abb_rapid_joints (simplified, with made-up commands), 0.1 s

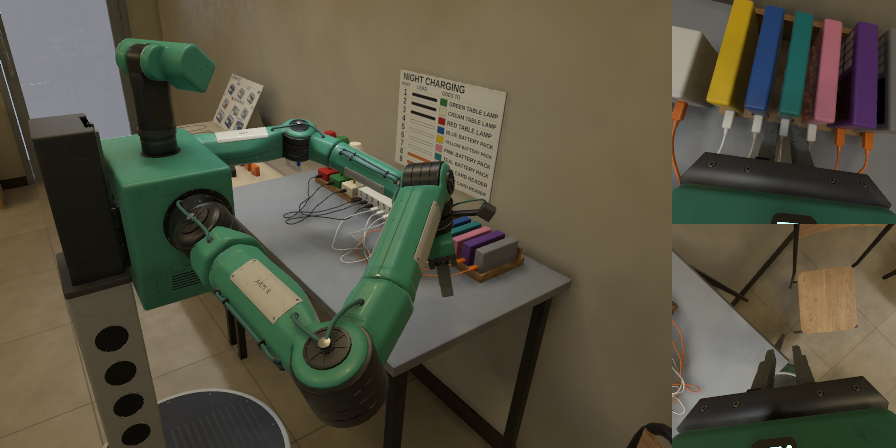R joints 123 90 -101 125 -92 102 -112, 427 -486 216, 21 -14 -97, -57 -82 0, 25. L joints 93 -8 -107 60 72 -67 77, 735 -148 48, 50 1 -87, 2 -100 0, 19. Torso joints 540. Base. Camera -145 -1023 723, 47 76 -45, 85 -52 1
T_ROB_R: MoveAbsJ [122.5,90.3,-101.2,125.4,-91.7,102.0,-111.8], v10, fine, tool0;
T_ROB_R: g_MoveTo 25.0;
T_ROB_L: MoveAbsJ [93.1,-8.3,-107.4,59.5,71.7,-66.7,77.2], v10, fine, tool0;
T_ROB_L: g_MoveTo 18.8;
Set_torso [539.6];
Set_base [0.0,0.0,0.0];

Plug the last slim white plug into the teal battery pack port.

T_ROB_L: MoveAbsJ [94.3,-7.4,-106.6,61.7,72.0,-67.8,77.8], v100, fine, tool0;
Set_base [0.1,0.0,0.0];
